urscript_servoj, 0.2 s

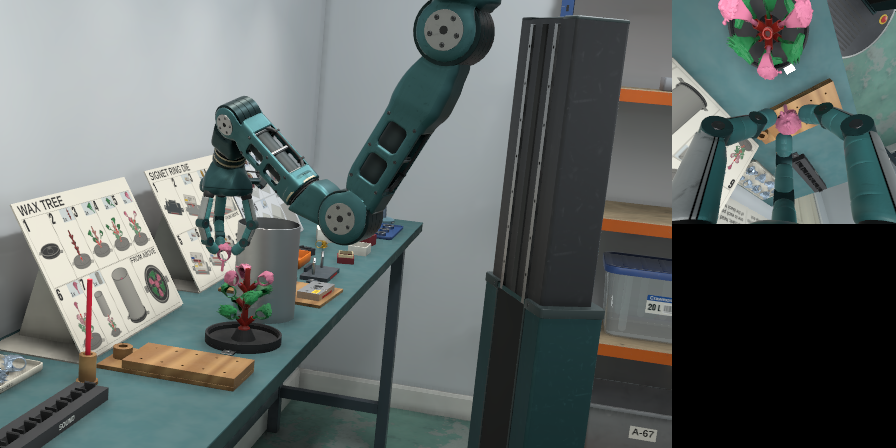R joints 37 19 110 -25 -103 -142, 388 -268 202, 2 10 -99, -9 99 10, 25, tips 0 -18 152, 22 13 153, -16 9 152. Torso joints 826. Base. Camera 567 1388 570, -22 -96 -19, -97 21 8
servoj([0.6390, 0.3381, 1.9166, -0.4305, -1.7913, -2.4844])
rq_move(212)
set_thumb([0.000, -0.018, 0.152])
set_index([0.022, 0.013, 0.153])
set_middle([-0.016, 0.009, 0.152])
set_torso([0.826])
set_base([0.000, 0.000, 0.0000])

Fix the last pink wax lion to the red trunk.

servoj([0.7567, 0.3300, 1.9877, -0.3878, -1.7792, -2.6018])
rq_move(238)
set_thumb([0.000, -0.015, 0.152])
set_index([0.019, 0.011, 0.151])
set_middle([-0.013, 0.008, 0.151])
set_base([0.000, 0.000, -0.0001])
